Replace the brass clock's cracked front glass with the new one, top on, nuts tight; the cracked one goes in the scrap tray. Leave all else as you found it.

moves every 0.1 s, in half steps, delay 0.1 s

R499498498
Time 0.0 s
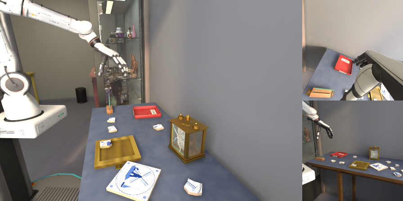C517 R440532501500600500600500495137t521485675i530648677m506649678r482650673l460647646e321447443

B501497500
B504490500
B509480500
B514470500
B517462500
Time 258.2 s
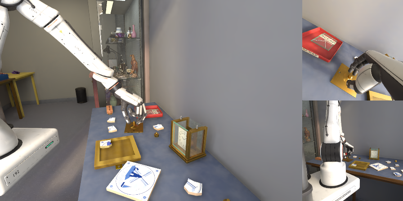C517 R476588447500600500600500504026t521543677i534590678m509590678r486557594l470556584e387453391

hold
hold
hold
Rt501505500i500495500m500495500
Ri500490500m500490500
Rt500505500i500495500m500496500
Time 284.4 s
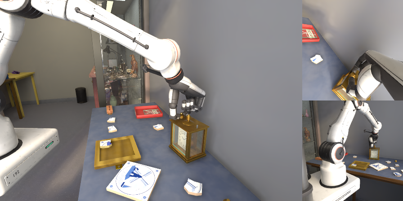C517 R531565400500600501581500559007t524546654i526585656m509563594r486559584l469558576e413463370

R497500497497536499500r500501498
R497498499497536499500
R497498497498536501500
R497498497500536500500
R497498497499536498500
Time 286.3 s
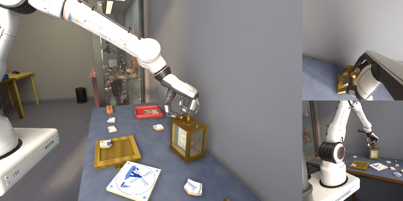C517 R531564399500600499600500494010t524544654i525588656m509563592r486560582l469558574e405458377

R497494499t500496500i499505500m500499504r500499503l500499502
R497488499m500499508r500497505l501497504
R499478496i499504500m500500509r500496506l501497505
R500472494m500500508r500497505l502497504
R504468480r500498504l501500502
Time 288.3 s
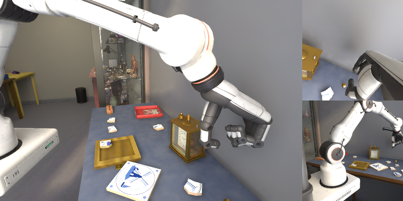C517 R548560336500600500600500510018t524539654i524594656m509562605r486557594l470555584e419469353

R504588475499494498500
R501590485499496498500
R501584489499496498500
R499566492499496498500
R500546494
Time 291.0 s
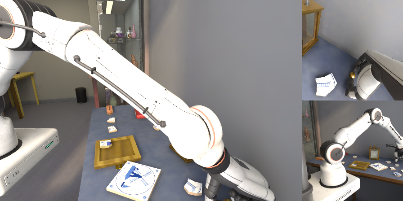C517 R550599328500600500599500517018t524539654i524593656m509562605r486557594l470555584e432485346

hold
hold
Rt500502500i500496500
Ri500496500
R496502501t500502500i500496500
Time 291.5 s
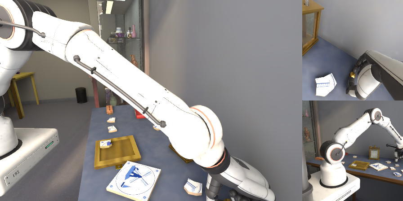C517 R550599328500600500599500517009t524544654i525588656m509562605r486557594l470555584e432485346

Rt500503501i500496501
Rt500499500i500500501
Rt500501499i500499499m499500499r500500499l500500499
Rt500502498i500498498m500500495r500500496l501500496
Rl501501496
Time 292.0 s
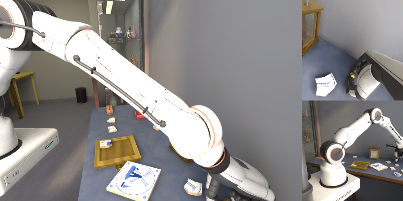C517 R550599328500600500599500517008t524545654i525586655m509562603r486557592l470555583e432485346

Rt500503499i500497500m500500495r500500496l501501496
Rm500500496r500500496l501501496
Rm500500496r500500496
Rm500500496r500501496l500501497
R497498499t501503499m500500496r499501496l500501497
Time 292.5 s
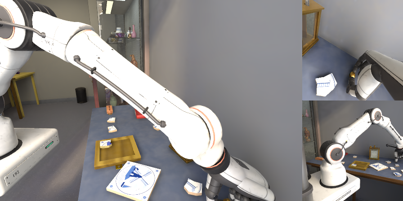C517 R550599328500600500599500517007t524545654i525586656m509562596r487557586l470557577e432485346

R497494499m500501496
R498486501t501504499r499501498l500501498
R498474501
R497456503500496500500i501496499r500502499
R497440505500492500500
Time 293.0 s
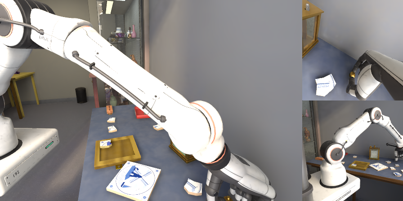C517 R550595329500600500599500517007t525546654i525586656m509563592r486558583l469558574e431484346

R498424507500488500500r500502499
R498412511500482500500
R496400514502476499500
R496396514503474501500
R496400518501474502500
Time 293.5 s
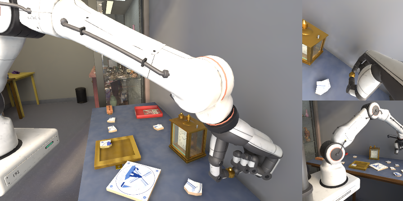C517 R550573331501600500594499533007t525546654i526586657m509563592r486560582l469559574e426478347

R493408530501474502500
R490428546503472501500
R488450563503472501500
R485468581501472502500
R483486594501474502500
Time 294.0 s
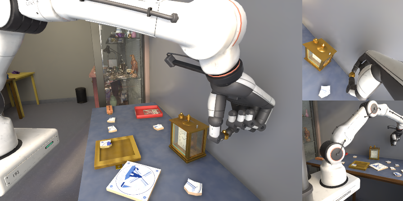C517 R548553344501600500583500556007t525546654i526586657m509563592r486560582l469559574e424475349

R482496603503474501500
R481500606503472501500
R483502594500474500500
R485508579501480502500
R488512559503484501500
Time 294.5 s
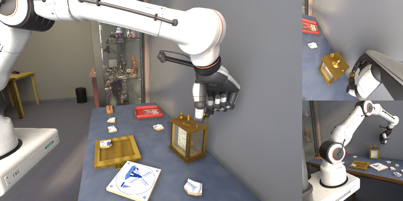C517 R543553372500600499565501576007t525546654i526586657m509563592r486560582l469559574e424473359

R491514541503488501500
R494514521502494499500
R496510508502498499500
R498504501
hold
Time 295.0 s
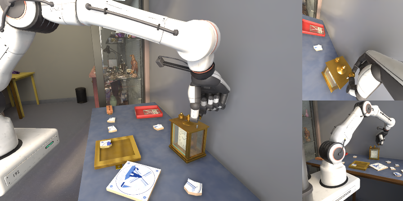C517 R542557378500600500561500579007t525546654i526586657m509563592r486560582l469559574e425474361

R497498499
hold
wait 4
R497502499
R497508499
R497514499
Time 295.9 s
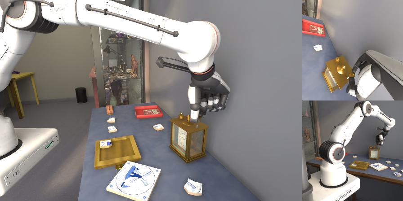C517 R542558378500600500561500579007t525546654i526586657m509563592r486560582l469559574e425474361

R496518499
R496516499
R497512499
R498510501t501503500i501496498
R498508501
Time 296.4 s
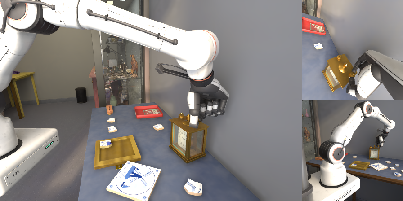C517 R542562378500600500561500579007t525546654i526586657m509563592r486560582l469559574e426474361

R497504499
R497502499
hold
hold
Ri500497499
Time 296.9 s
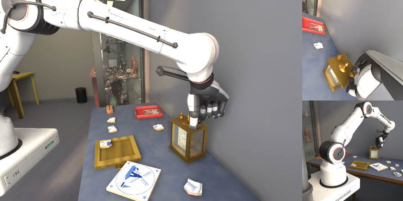C517 R542563378500600500561500579008t525546655i526585656m509563592r486560582l469559574e426475361

hold
Rm500500501r500500501l501500501
R497502499i500497498
R497504499
R497504499
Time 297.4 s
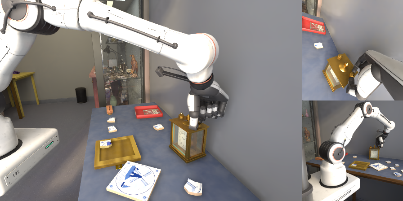C517 R542564378500600500561500579008t525546655i525585656m509563593r486560583l470559575e426475360

R497502499500502500500
R497502499500514500500
R496500499500528500500
R496498499499534498500r500500499
R497498499499536498500i501496499m500500499l500500499
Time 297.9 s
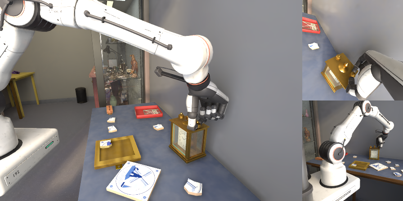C517 R542565378499600500571500570007t525546655i525586656m509563593r486560583l470559575e424473361

R497498497499536498500
R497498497499536498500
R496498499499536498500
R496500499498534501500
R497500499498520501500
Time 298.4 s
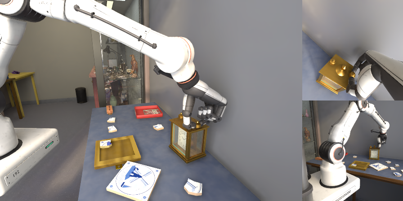C517 R542564378500600501591500542007t525546655i526586656m509563592r486560582l469559574e417466364

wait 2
R497498499t500502499i500497499
Rt500501500i500499500
Rt500499500i500501500
R497498499t500499500
Rt500498500i500502500
R497498499t501497500i500502500
Rt500496500i499504500
